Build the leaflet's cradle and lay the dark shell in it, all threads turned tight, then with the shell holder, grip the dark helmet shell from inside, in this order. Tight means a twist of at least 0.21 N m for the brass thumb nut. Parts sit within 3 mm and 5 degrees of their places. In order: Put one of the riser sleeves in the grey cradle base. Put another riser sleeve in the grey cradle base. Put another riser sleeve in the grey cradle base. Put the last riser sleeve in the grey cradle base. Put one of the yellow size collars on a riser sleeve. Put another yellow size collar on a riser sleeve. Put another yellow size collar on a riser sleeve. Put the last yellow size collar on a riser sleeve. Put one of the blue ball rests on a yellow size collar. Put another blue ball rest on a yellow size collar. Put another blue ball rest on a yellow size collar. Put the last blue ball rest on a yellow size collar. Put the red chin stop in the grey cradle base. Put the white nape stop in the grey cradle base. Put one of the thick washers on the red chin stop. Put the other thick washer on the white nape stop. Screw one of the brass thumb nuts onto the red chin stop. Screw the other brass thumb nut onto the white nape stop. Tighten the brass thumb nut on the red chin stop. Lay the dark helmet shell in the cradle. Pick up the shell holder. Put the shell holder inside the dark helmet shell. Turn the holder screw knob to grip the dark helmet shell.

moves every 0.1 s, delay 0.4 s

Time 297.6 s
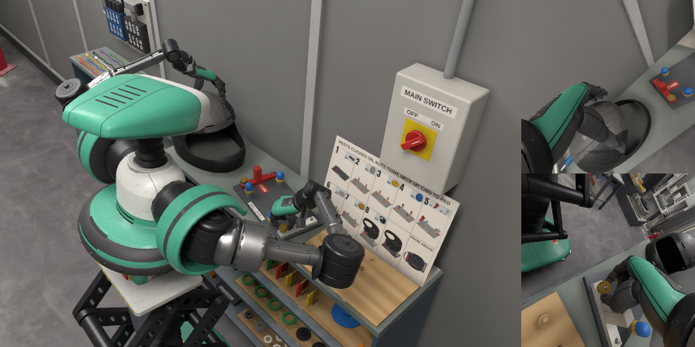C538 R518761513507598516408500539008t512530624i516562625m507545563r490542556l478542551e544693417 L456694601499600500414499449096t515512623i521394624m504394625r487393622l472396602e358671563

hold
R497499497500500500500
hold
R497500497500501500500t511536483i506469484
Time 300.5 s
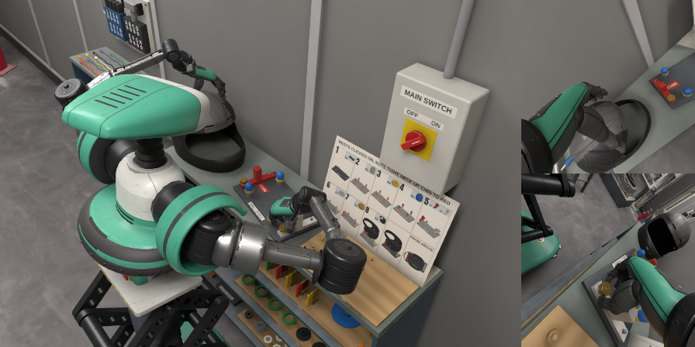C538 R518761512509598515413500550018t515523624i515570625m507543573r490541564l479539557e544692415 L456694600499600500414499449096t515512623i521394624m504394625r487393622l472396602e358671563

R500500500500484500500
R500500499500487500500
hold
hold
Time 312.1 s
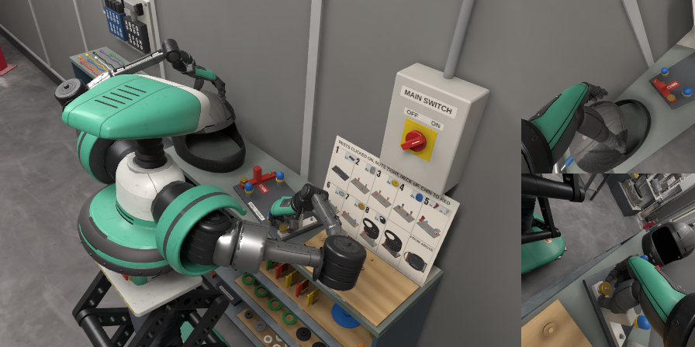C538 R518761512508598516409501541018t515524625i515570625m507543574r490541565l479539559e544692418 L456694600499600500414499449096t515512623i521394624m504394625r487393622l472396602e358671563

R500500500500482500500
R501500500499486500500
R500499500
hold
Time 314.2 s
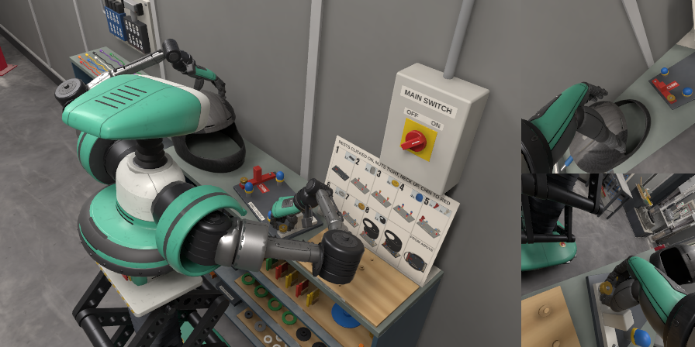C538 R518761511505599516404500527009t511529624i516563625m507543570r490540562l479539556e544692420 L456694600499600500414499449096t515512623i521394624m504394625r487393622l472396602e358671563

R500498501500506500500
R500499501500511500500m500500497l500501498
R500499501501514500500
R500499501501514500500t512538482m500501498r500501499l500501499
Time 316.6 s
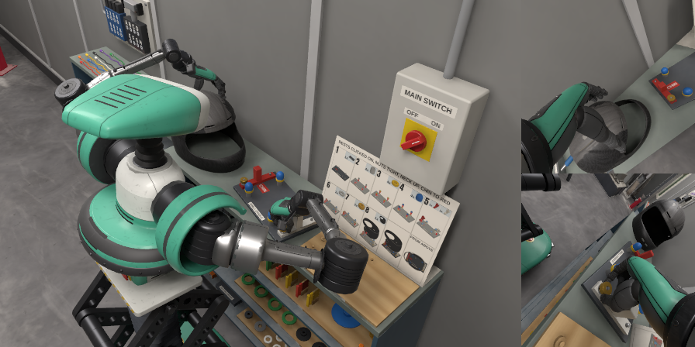C538 R518761512512598513427500568010t511529624i516563625m507545563r489543556l478542551e544689412 L456694600499600500414499449096t515512623i521394624m504394625r487393622l472396602e358671563

Rt499500500i500499500
Rt500499500i500501500
Rt501499500i500502500
Rt501499500i500502500
R500500500500501500500t501498500i500502500
Rt503494500i500506500m500499504r500498503l500499501
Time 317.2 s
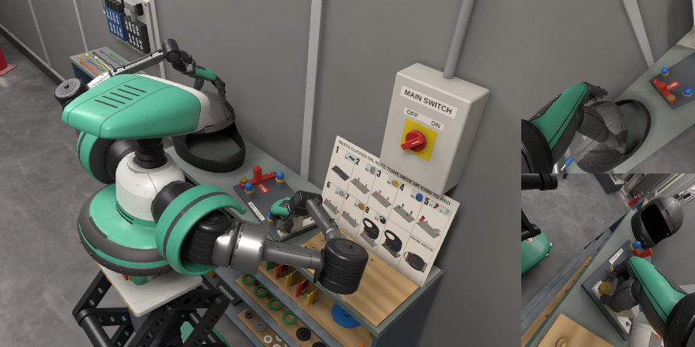C538 R518761512512598513427500569012t510527625i516564625m507545563r489543556l478542551e544689412 L456694600499600500414499449096t515512623i521394624m504394625r487393622l472396602e358671563

Rt503496500m500499506r501497504l501497503
Rt503499500i499502500m500500506r500498507l501498505
Ri499499500m499500506l501499503
R500500500500496500500m499499505r500500504l500500502
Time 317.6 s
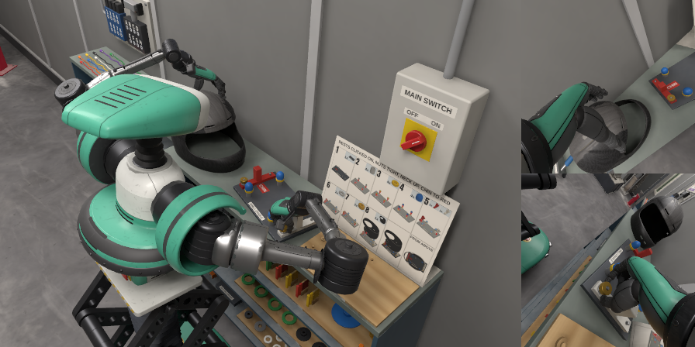C538 R518761512512598513428500569017t512524625i516568625m507545564r490542557l478541552e544689412 L456694600499600500414499449096t515512623i521394624m504394625r487393622l472396602e358671563

R501500499499490500500l500500502
R501500499499484500500m500500502r500500502
R500499500500482500500r500500502
R500499500501482500500m500500501l501500502
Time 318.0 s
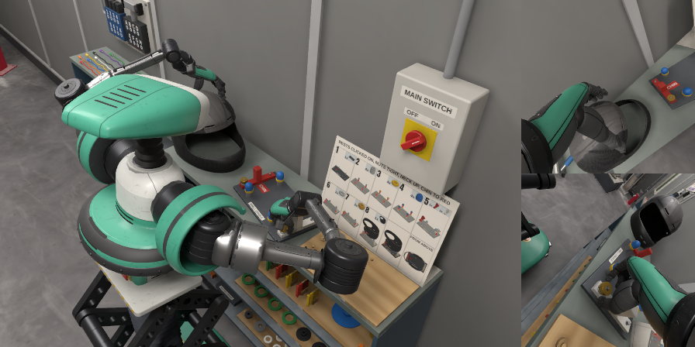C538 R518761512512598513428500569019t514523625i515570625m506544571r490540563l479539556e544689412 L456694600499600500414499449096t515512623i521394624m504394625r487393622l472396602e358671563

R500500500500483500500m500500501
R500500499500483500500e501500513
R500500500500482500500l500500501
R501499500500482500500
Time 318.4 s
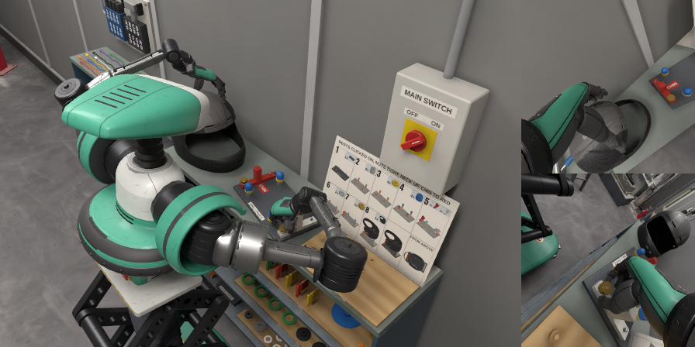C538 R518761512509598515414500551018t514523625i515570625m506544573r490540566l478539558e544691415 L456694600499600500414499449096t515512623i521394624m504394625r487393622l472396602e358671563

R500499500500483500500
R500500499500483500500
R500500500499482500500
R500500500499486500500
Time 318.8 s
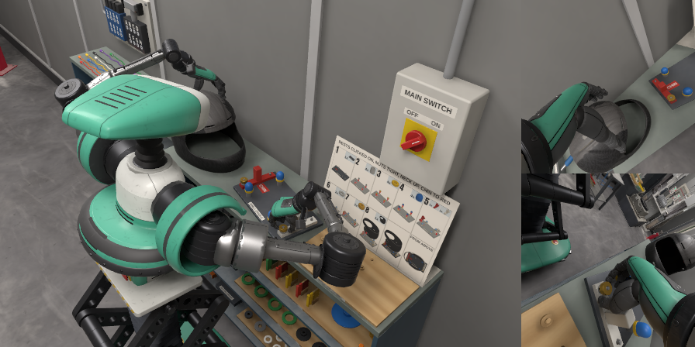C538 R518761512505598517404500528018t514523625i515570625m506543574r490540566l479539559e544691421 L456694600499600500414499449096t515512623i521394624m504394625r487393622l472396602e358671563

hold
hold
R500499500500500499500
hold
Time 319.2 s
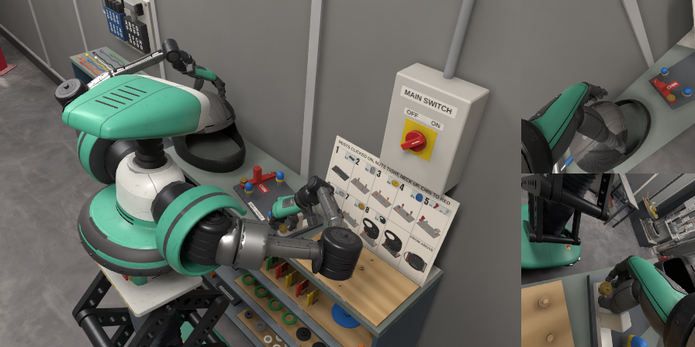C538 R518761512500598518400500503018t514523625i515570625m506543574r490540566l479539560e544693426 L456694600499600500414499449096t515512623i521394624m504394625r487393622l472396602e358671563

R500500500500500500500
hold
hold
hold
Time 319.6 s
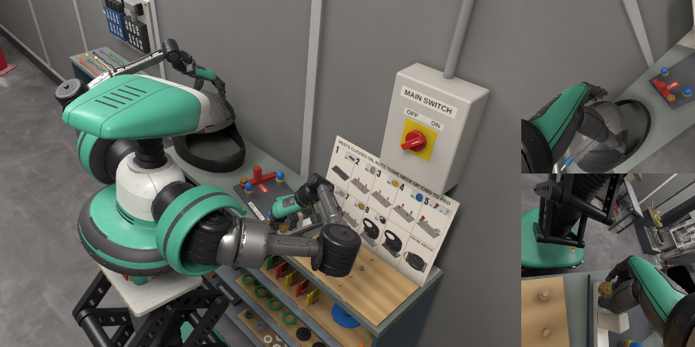C538 R518761512500598518400500500018t514523625i515570625m506543574r490540566l479539560e544693427 L456694600499600500414499449096t515512623i521394624m504394625r487393622l472396602e358671563

Rt501503500i500497500
R500499500t501506500i500495500
Ri500495500
Rt500501500i500495500
Ri500494500
R500499500500501500500t501513497i502489497m500500499r500500499l500500499
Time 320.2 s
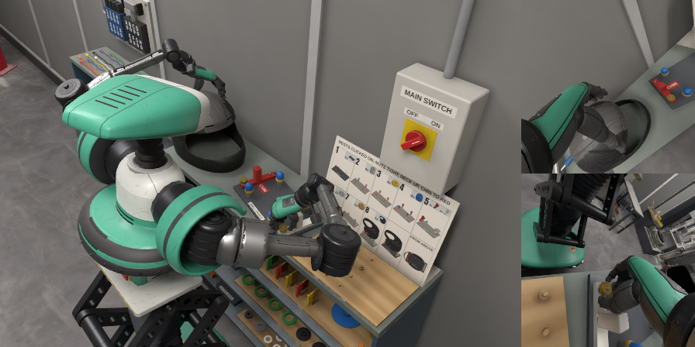C538 R518761512500598517400500500016t515525625i515569626m506543574r490540566l479539560e544693427 L456694600499600500414499449096t515512623i521394624m504394625r487393622l472396602e358671563

R500500500500508500500t503526492i504478492m500500497r500500497l501500497
R500500500500516500500t504536485i506469485
R499499499500520500500t504536484i505467483m500500497r500500497l501501497e502495483
R499499499500519500500t506536484i506467483m500500497r500500497l501500497
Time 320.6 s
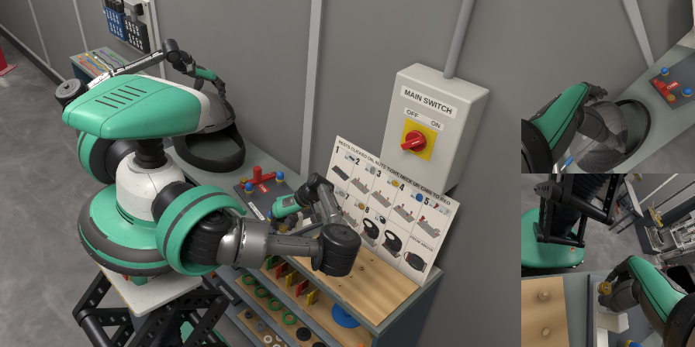C538 R518761512500598517400500500012t515526625i515564626m506543574r490540566l479539560e544693427 L456694600499600500414499449096t515512623i521394624m504394625r487393622l472396602e358671563

R499499498500513500500m500500497r500500497
Rt510535484m500500497r500500497l500500498
Rm500500497r500500497l500500498
hold
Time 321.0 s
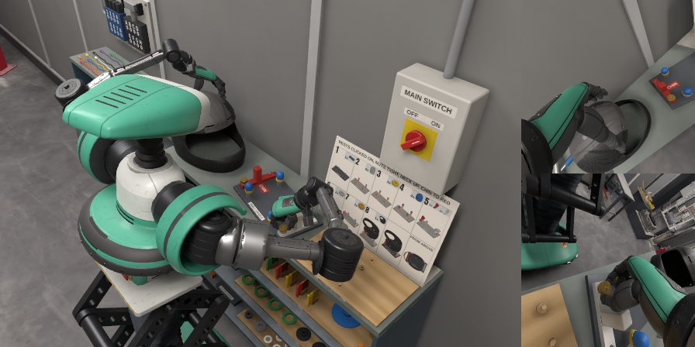C538 R518761512505598517403500525007t511530624i516562625m506544570r490540562l479539556e544691421 L456694600499600500414499449096t515512623i521394624m504394625r487393622l472396602e358671563

R500499498500501500500t512535484m500500497r500501498l500501498
R499499498500506500500
R499499498500511500500
R499499498500514500500t513535484m500501498r499501499l500501499
R499499498500514500500
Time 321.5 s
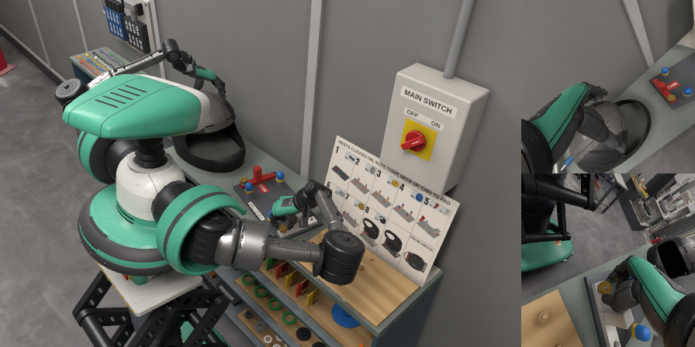C538 R518761512505598517404500530007t510531624i515562625m506544566r490540559l479539553e544691420 L456694600499600500414499449096t515512623i521394624m504394625r487393622l472396602e358671563

R499498497500509500500
Rt515535484i506470485r500501499l500501500
hold
hold
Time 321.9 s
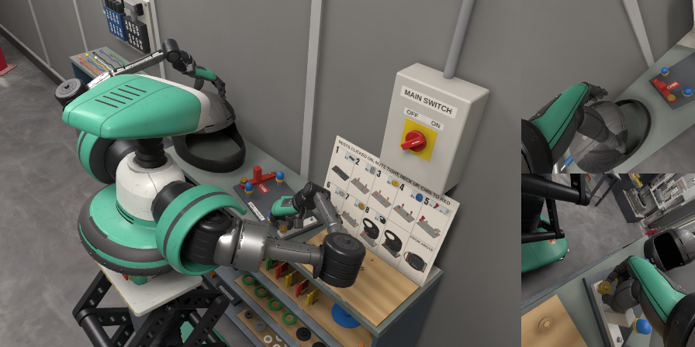C538 R518761513508598516410500544007t509531623i516562624m506544563r490541557l479541551e544691417 L456694600499600500414499449096t515512623i521394624m504394625r487393622l472396602e358671563

R499499497500507500500t517535483r500501499
R499499497499513500500
R499498497499515500500e501492492
R499499497500514500500
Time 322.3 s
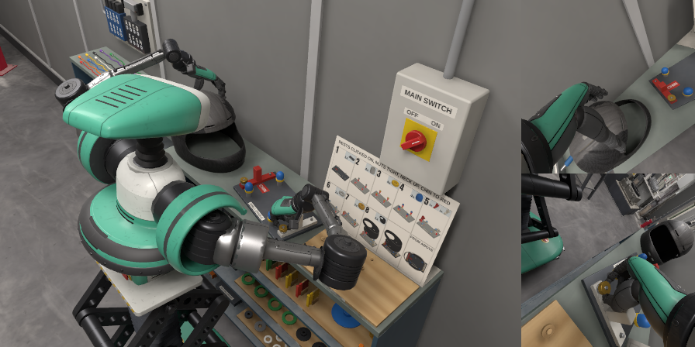C538 R518761513508598516412500548006t509531623i516562624m506545563r490542556l478542551e544691416 L456694601499600500414499449096t515512623i521394624m504394625r487393622l472396602e358671563

R494499494499509500500t508529486i506470484
hold
hold
Rt510526488i506469484
